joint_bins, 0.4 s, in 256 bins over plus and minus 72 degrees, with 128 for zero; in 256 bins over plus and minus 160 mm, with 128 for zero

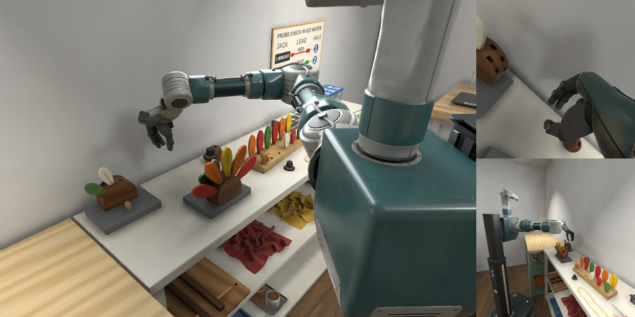R joints 63 93 -62 109 53 -79 55, 441 -532 177, -13 -18 -98, 77 -64 2, 25, tips 14 27 124, 23 67 126, 6 67 126, -10 40 66, -22 39 60. Torso joints 707. Base. Camera 244 363 619, -2 -88 -48, -100 2 0

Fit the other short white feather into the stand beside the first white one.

133 161 111 132 143 159 113 65 128 128 128 128 128 128 128 128 128 128 128 128 128 128 128 128 128 128 128
